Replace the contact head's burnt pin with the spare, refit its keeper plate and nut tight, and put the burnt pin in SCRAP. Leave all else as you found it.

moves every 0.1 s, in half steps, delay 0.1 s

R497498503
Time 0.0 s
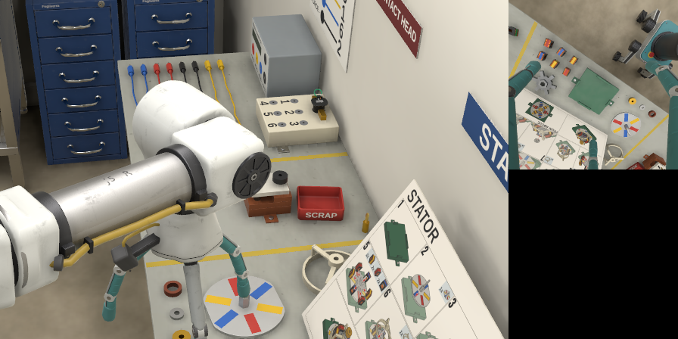C537 R486690421500600500473500596175t500404700i583548700m417548700e427605356

B500503500
B501513500
B502525500
B503538500
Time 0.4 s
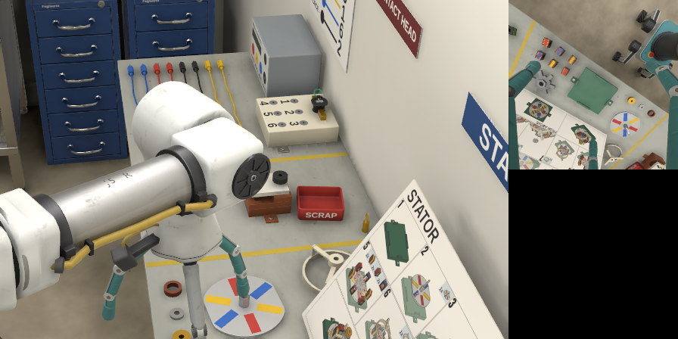C537 R486690422500600500473500596175t500404700i583548700m417548700e427606358

B504548501
B504556501
B505560501
B505562501
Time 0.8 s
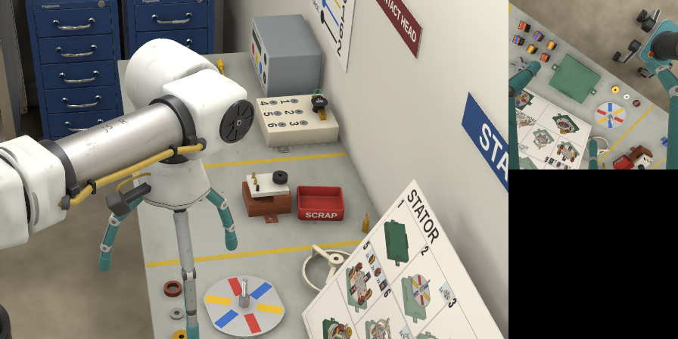C537 R482690442500600500472500596175t500404700i583548700m417548700e424607378

B505561500
R502500499 B505558500
B504553501
B503546501
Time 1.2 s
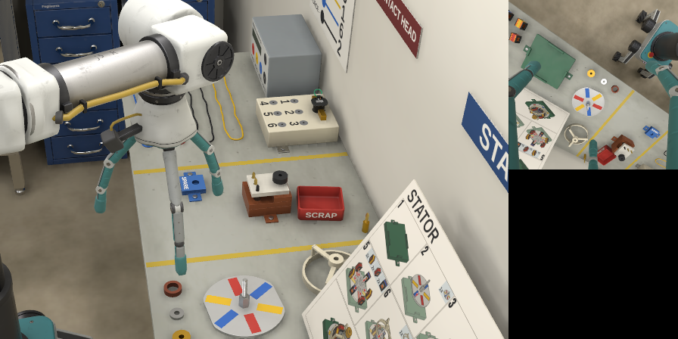C537 R475689474500600499472500596175t500404700i583548700m417548700e418606404

R500500494 B503537500
B503526500
B501514500
hold
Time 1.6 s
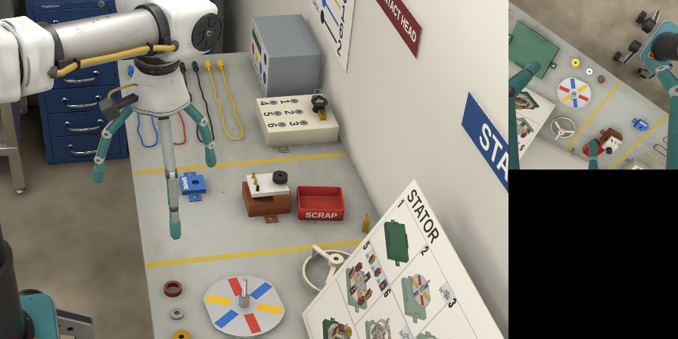C537 R473689488500600499472501596175t500404700i583548700m417548700e414605421

hold
hold
hold
hold
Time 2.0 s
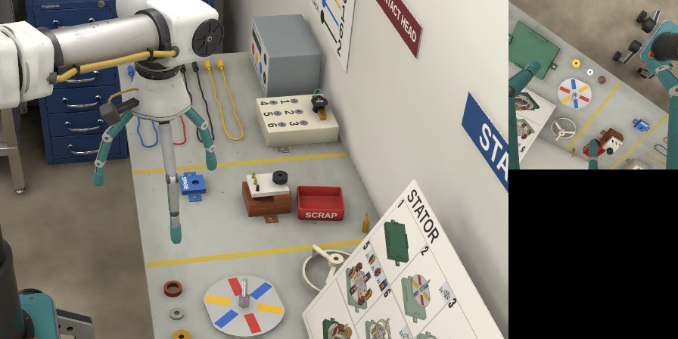C537 R473690486500600500472500596175t500404700i583548700m417548700e414604422

hold
hold
hold
hold
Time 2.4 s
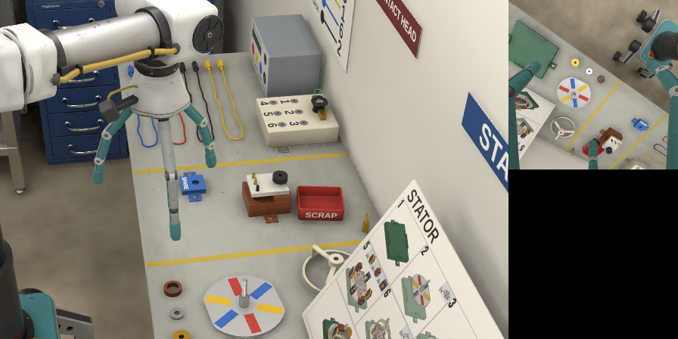C537 R473689488500600500472500596175t500404700i583548700m417548700e414605422

hold
R506500516500498500500t500503500i498499500m502499500
R516504533500494500500t500508500i493496500m507496500
R530508553500490500500t500512500i490494500m510494500
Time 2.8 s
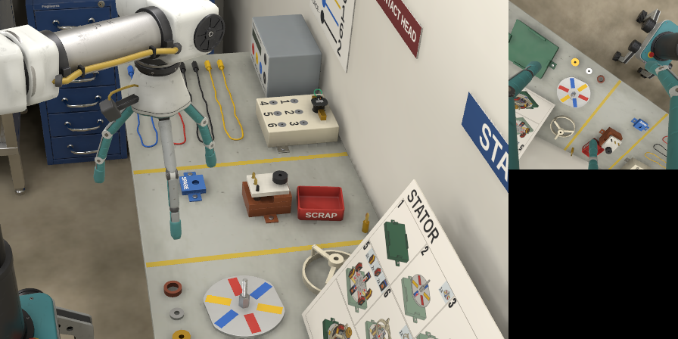C537 R473690489500600500471500596175t500406700i582547700m418547700e415606422

R539512566500488500500t500511500i490495500m510495500
R542512575500488500500t500511500i491495500m509495500
R544512578499486498500t500511500i491495500m509495500
R543512579499484498500t500511500i491494500m509494500e578588566
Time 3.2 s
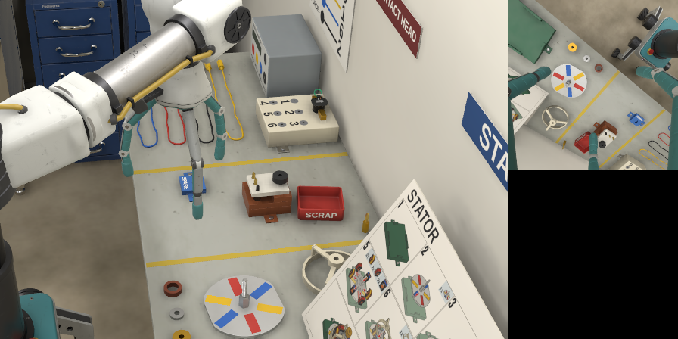C537 R480692499499600501465499594144t500422700i568540700m432540700e428632427

R543512579498482499500t500511500i491494500m509494500e573548560
R543512579498482499500t500511500i491494500m509494500e570520555
R544514578500482500500t500511500i490495500m510495500e564508554
R542516577501480498500t500511500i490495500m510495500e559506552
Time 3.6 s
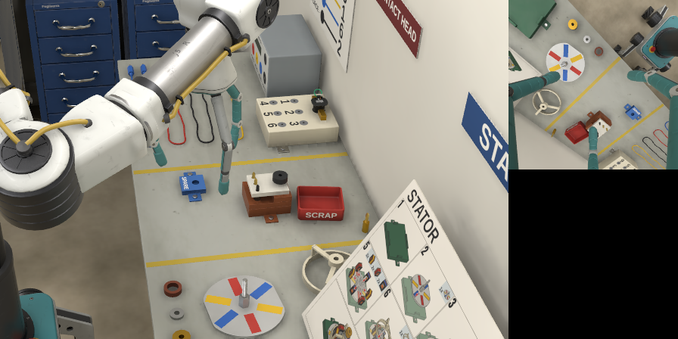C537 R488695512499600500455500589115t500437700i556532700m444532700e442645439

R542516575501480498500t500511500i490495500m510495500e555502551
R542518575501478498500t500512500i490494500m510494500e552506555
R542518575501478498500t500512500i490494500m510494500e549502556
R542520575501478498500t500512500i490494500m510494500e547502558
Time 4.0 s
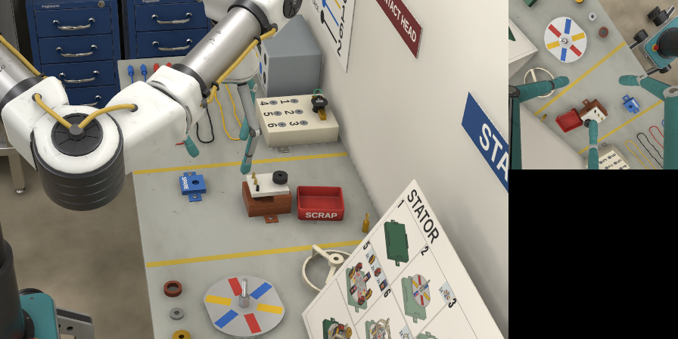C537 R496698525500600500445500583085t500452700i543525700m457525700e453646449

R541522575501478498500t500512500i490494500m510494500e543502557
R541524575501478498500t500512500i489494500m511494500
R541528573501480498500t500506500i489494500m511494500
R539530572500480500500t500505500i495497500m505497500
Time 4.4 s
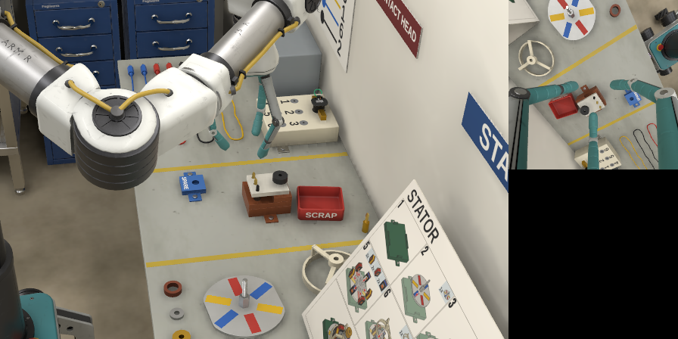C537 R503702536500600500435500576059t500466700i532519700m468519700e462647460

R540534570501480498500
R538538570501480498500t500509498i492495498m508495498
R537544565501482498500t500501500i498499500m502499500
R533548562501482498500
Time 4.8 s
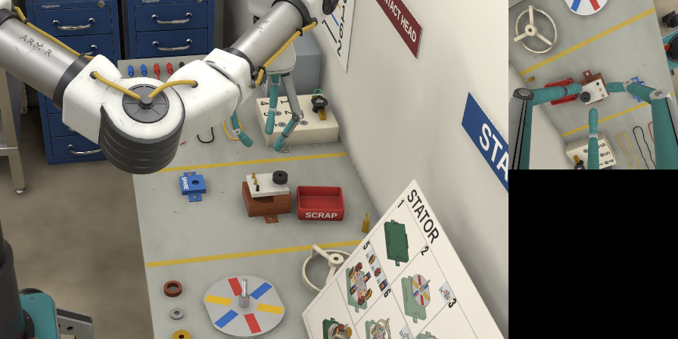C537 R512709549500600500426500567038t500475699i522513699m478513699e468650472

R530556558501484498500
R525564548501486498500
R521570539501488498500
R512566526500488500500
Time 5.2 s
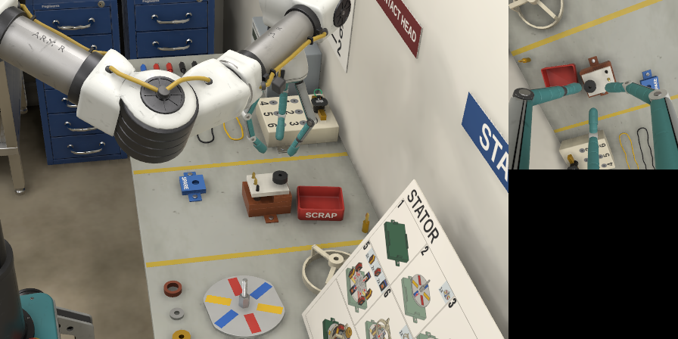C537 R517718558500600500420500560043t500472700i524514700m476514700e471654483

R507556514501490498500
R500536506
R498516501
hold
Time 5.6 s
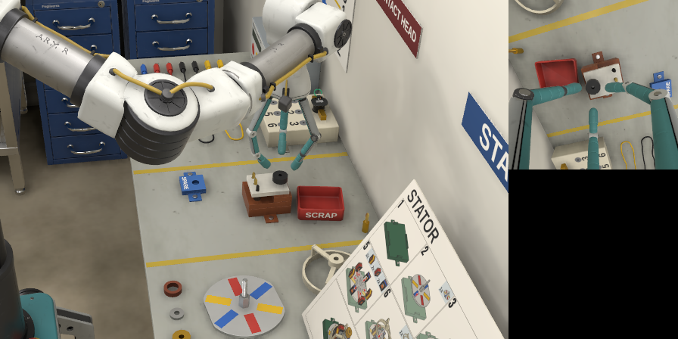C537 R519728561500600500417500555043t500472700i524514700m476514700e471657486

R498498501500500500500
hold
hold
hold
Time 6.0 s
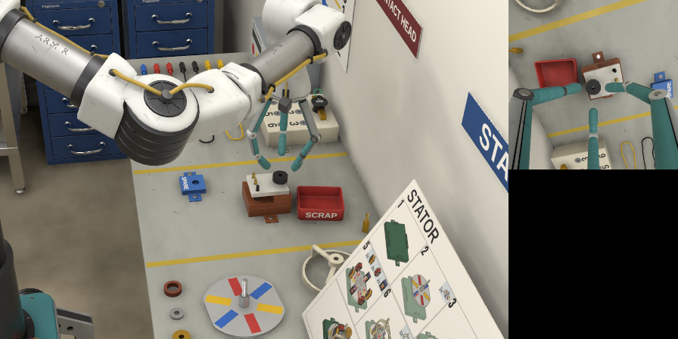C537 R519729561500600500417500555043t500472700i524514700m476514700e471657486

hold
R496496501
R495494503
R495494503
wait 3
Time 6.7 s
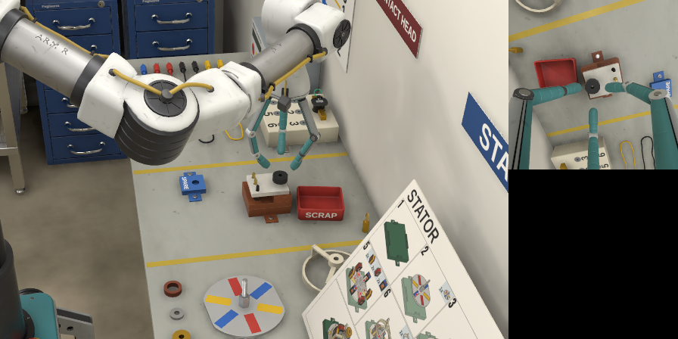C537 R519729561500600500417500555043t500472700i524514700m476514700e471657486

R498504499500526500500
R498512499500554500500
R497520497500586500500
R497522497500606500500
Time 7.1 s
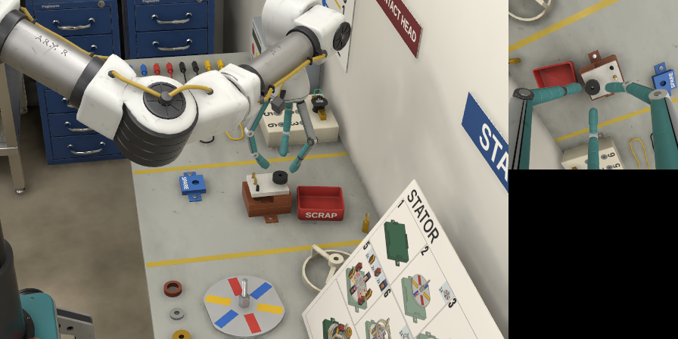C537 R519730561500600500429500570043t500472700i524514700m476514700e470658487

R499522498500616500500
R499522498500618500500
R499522498500608500500
R499520498500590500500
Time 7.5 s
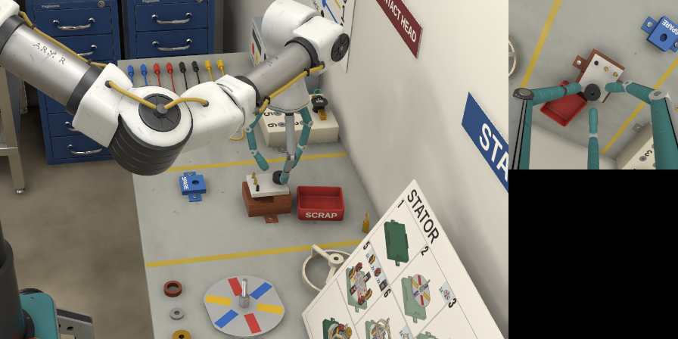C537 R519734560500600500479500598043t500472700i524514700m476514700e468663487

R499514498500558500500
R498506499501530498500
hold
hold
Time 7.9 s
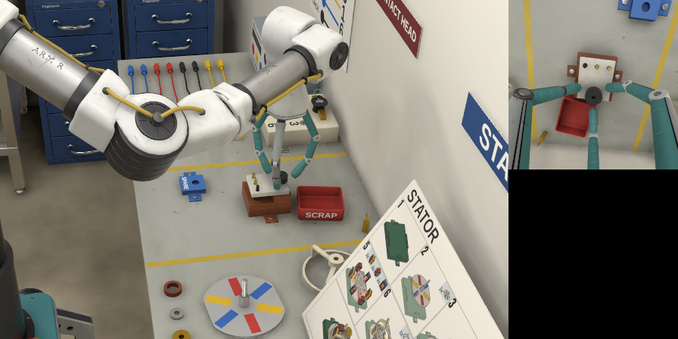C537 R519737560500600500521500598043t500472700i524514700m476514700e467666488

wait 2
R498500501t500506500i495497500m505497500
R497504503
Rt500506500i495497500m505497500
Rt500506500i495497500m505497500
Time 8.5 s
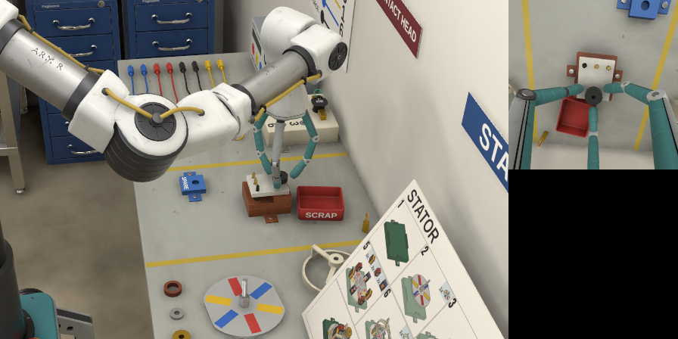C537 R519737560500600500522500598037t500476700i522513700m478513700e467666487

Rt500506500i495497500m505497500
R498498501500492500500t500501500i495497500m505497500
R498498501500450500500t500503499i498498499m503498499
R498498501498404499500t500511496i488493495m512493495
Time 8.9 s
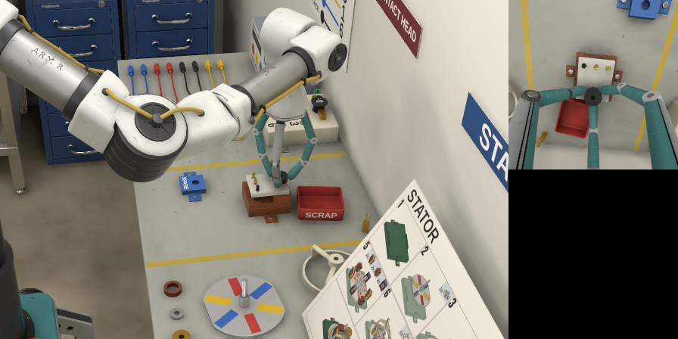C537 R519738560500600500520500598025t500481700i516510700m483510700e467666488

R498498499498370499500t500520493i479487491m523488490
R498498501498356499500t500524491i473483487m529485487
R498496501500350500500
R498496501500350500500
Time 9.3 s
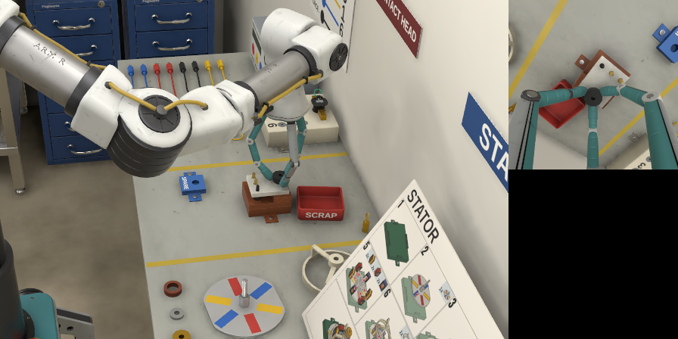C537 R519738560500600500457500590022t500483699i515510699m484508699e468663487

R498496501500350500500t500522492i474482488
R498496501500350500500m529486487
R497496503500350500500t500515495i483487492m521491492
R495496503500350500500
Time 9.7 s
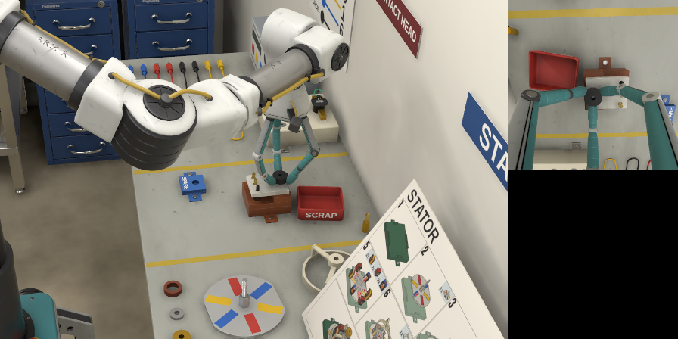C537 R519738560500600500403500523022t500483699i514509699m484508699e470659486

R496496501500350500500i482487492
R496496501500350500500
R496496501500350500500
R496496501501350498500
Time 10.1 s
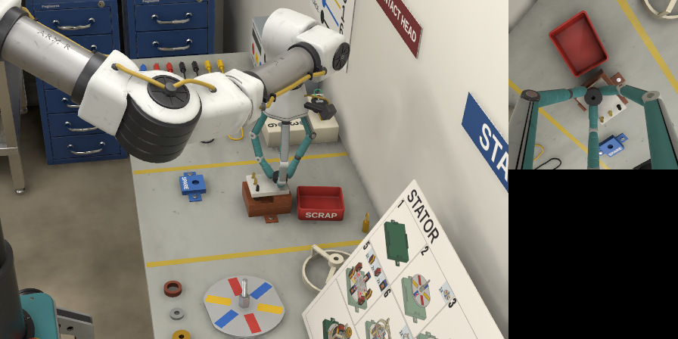C537 R519738560500600500421500439022t500483699i516509699m485509699e471655486

R498496501501350498500t500518494i478486491m522488491
R498496501500350500500t500517495i479487492m521489492
R498496501500350500500t500515495i480487492m519489492
R498496501500350500500
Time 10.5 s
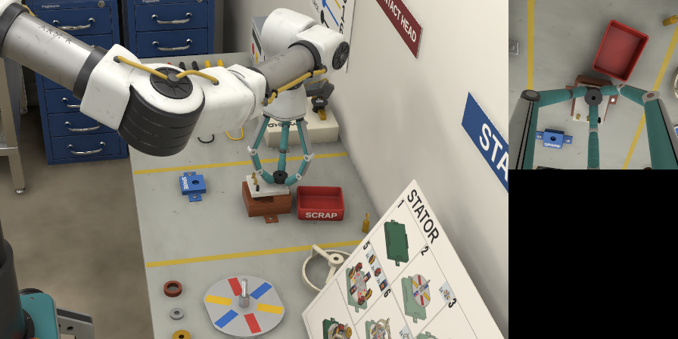C537 R519738560500600500498500400022t500483699i516509699m485509699e472652485

R498496501500350500500
R498496501500350500500
R498496501500350500500
R498496501500350500500t500511497i485490495m515492495
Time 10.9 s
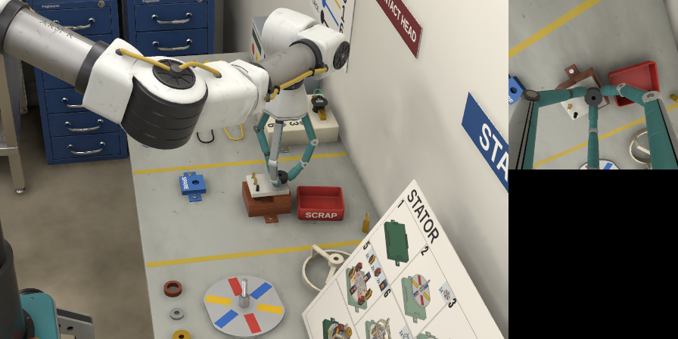C537 R519738560500600500576500435022t500483699i515509699m485509699e473650485

R498496501500350500500t500504499i495496498m505497498
R498496501500358500500t500499500i501500500m500501500
R498496501500398500500t500499500i502500500m500501500
Rt500498500i502500500m500501500
